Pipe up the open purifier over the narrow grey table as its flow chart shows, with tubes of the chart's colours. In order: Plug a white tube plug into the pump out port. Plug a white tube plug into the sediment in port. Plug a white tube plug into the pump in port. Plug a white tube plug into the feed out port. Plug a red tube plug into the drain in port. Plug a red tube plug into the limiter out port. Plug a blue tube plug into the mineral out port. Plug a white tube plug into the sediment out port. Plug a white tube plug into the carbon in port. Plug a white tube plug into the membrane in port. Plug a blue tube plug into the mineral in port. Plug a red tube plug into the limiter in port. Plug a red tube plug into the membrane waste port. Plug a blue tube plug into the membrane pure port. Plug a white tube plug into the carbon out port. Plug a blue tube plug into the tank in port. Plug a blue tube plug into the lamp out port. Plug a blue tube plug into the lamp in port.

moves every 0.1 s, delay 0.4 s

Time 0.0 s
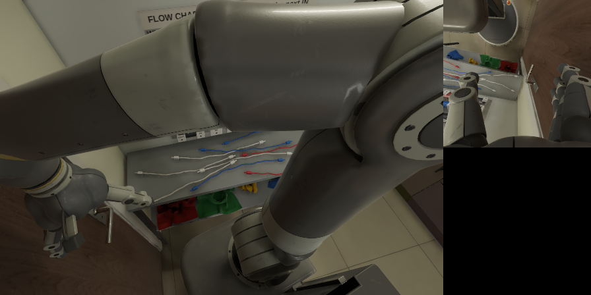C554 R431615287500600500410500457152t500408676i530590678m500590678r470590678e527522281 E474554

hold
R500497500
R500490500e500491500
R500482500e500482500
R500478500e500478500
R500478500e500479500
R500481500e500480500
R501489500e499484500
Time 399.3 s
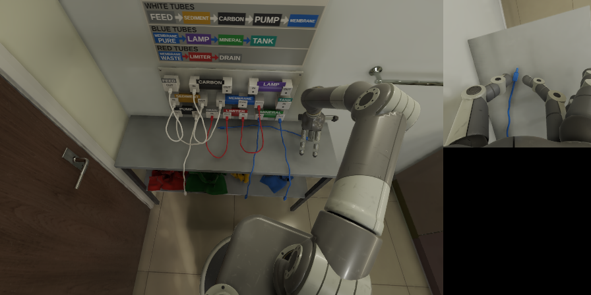C560 R610728404528596502467511406021t500477676i530625657m500521678r470625657e587595329 E522560

R499504503500503507500e512519492
R500502502e506510495
R500501501500500501500e506506497
R499500500500500501500e504505497
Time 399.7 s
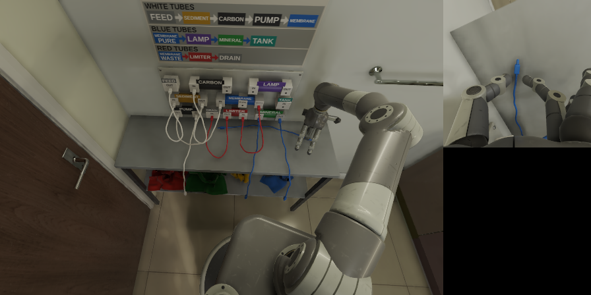C560 R608731407505600500456502410021t500477676i530625657m500521678r470625657e597607325 E522560

hold
hold
hold
hold
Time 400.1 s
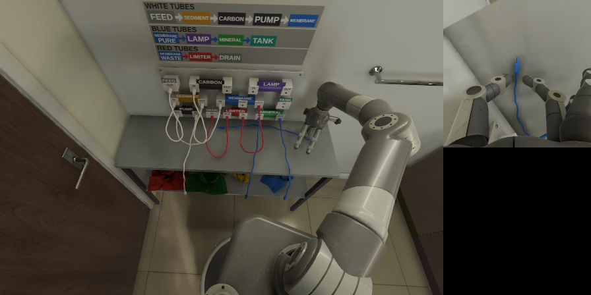C560 R608732408500600499454500411021t500477676i530625657m500521678r470625657e601614323 E522560

R502511498500501500500
R504521496
R503522497500501500500
R502516499
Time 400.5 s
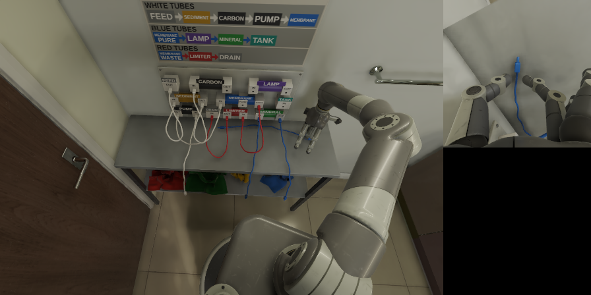C560 R608731408500600500454500411021t500477676i530625657m500521678r470625657e601613323 E522560

R500510500
R500506500t500505500m500495500
Rt500505500m500494500
R499505499499500499500t500505500
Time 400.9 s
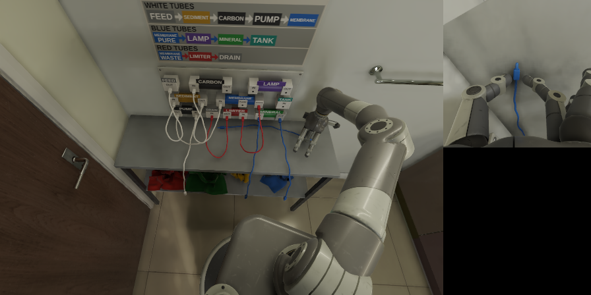C560 R609738407500600499453499412021t500477676i530625657m500521678r470625657e601618323 E522560

Rt500506500m500494500
R498505498498500498500m500494500
R498504498497500498500t500502499m500497499
R499505499497499498500t500504498i500496503m500493497r500498502
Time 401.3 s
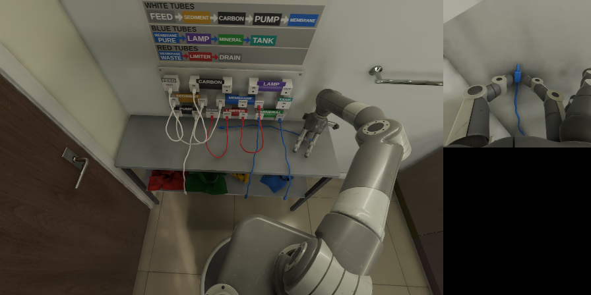C560 R610740408501600500453501412014t500480676i530625657m500517678r470625657e600620324 E522560

R500504498497494499500t500507497i500493506m500489495r500493506
R500503496496490501500t500507497i500492506m500488495r500491508
R500503496496488502500t500508497i500492506m500488495r500491507
R500502496496487502500i500492506r500492506
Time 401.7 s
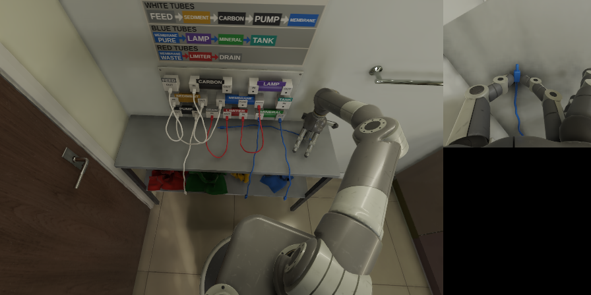C560 R609740408504600498453500412010t500481676i530624657m500515679r470625657e599620325 E522560

R500502496495486500500i500492505r500493505
R501501497494484498500i500492505r500497502
R500501497493483496500i500492505
R500501496494483495500i500492505r500501499
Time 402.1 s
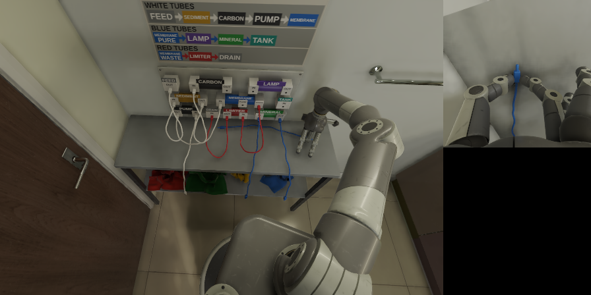C560 R610740407503600495466496406009t500482675i530615664m500514678r470614666e598622325 E522560

R500501495496483494500i500492504
R500501495497483493500i500492504
R500501495498483492500i500493504
R500501495499483492500
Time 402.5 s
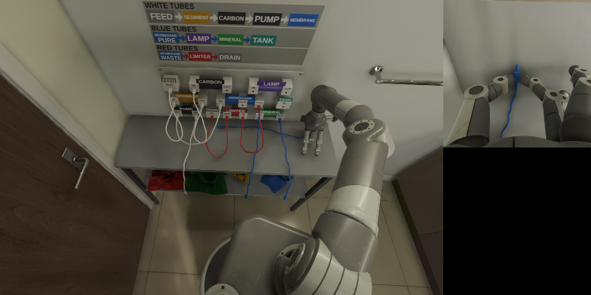C560 R610740406508599489487490401009t500482675i530607669m500514678r470606672e594624327 E522560

R500501494499484492500
R500501495500484491500
R500501495500484490500
R500501494501485490500
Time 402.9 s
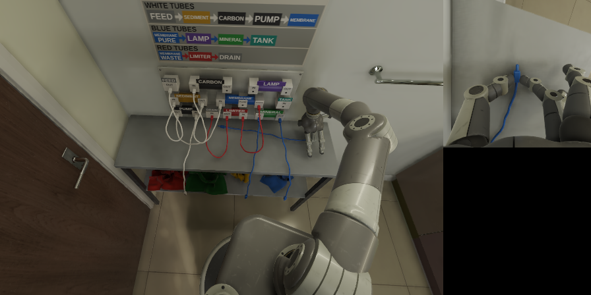C560 R611740404523597489514486402009t500482675i530597675m500514678r470603673e594620328 E522560

R500501494502485490500
R500501494502485489500
R500502494503486488500
R501502494504487488500
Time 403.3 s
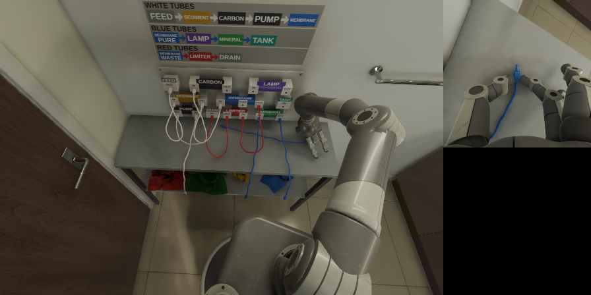C560 R611740402536593496532483407009t500482675i530595676m500514678r470603673e593613329 E522560

R501502493504487488500e491492504
R501502493504487488500
R501502494505488488500
R501502494507489487500
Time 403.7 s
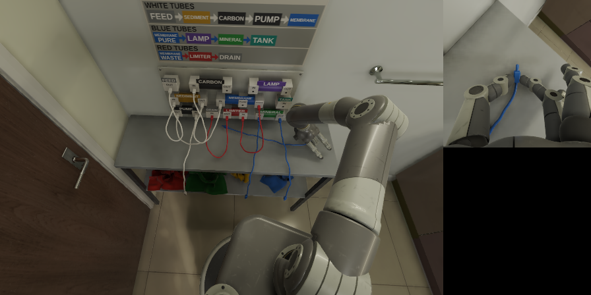C560 R611740400552585511551480416009t500482675i530595676m500514678r470603674e589606330 E522560

R501503493509489488500
R502503493510489489500
R502504493511491489500
R502505494513492489500
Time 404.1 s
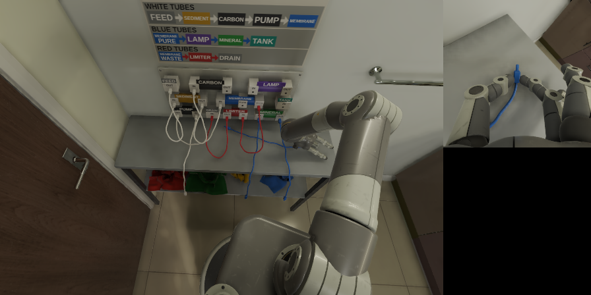C560 R612741398563573528562475425009t500482675i530595676m500514678r470603674e585604332 E522560

R501505495513492489500e499529502
R501505494513493490500
R501504496508496494500
hold
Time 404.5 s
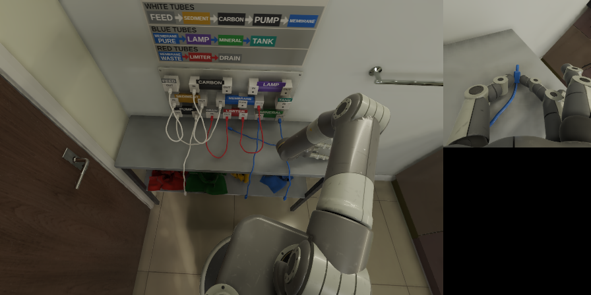C560 R613741396568556548568476431009t500482675i530595676m500514678r470603674e582608334 E522560

R500501500500500499500
hold
R500499499t500509497i500501499m500484493r500506496
R500490498499501502500t500516494i500504498m500474487r500507495
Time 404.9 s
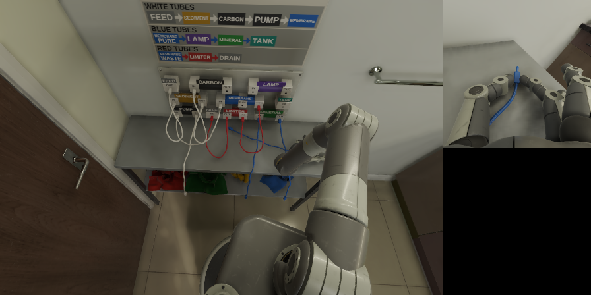C560 R613742394569540560571478434008t500483675i530595676m500514678r470603674e581618335 E522560

R501477498498501504500t500522490i500503499m500465481
R502461498497502506500i500501500r500505497
R503450497496502508500i500498501m500465481
R505445497497501506500m500466481
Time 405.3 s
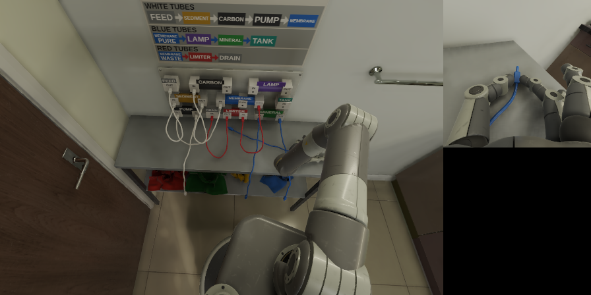C560 R613742394569540560571477434008t500482675i530595676m500514678r470603673e581618335 E522560

R506444498499501503500i500498501
R507445499
R507445500501500499500e498453479
R508445499502500498500e498456477
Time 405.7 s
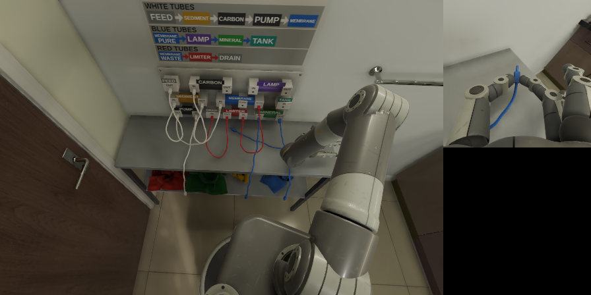C560 R614727393566548557572481433007t500483675i530598675m500514678r470606672e584598331 E522560

R509446499e495458476
R508446499502500498500e491458474
R508446499e489460473
R508446499501501499500e488462471
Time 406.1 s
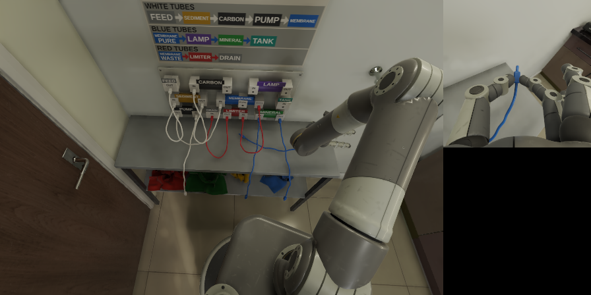C560 R617699392566550557572483433007t500483675i530596676m500514678r470608670e584574323 E522560

R508446499502501498500
R508447499
R508446499501500499500
R507446498501500499500
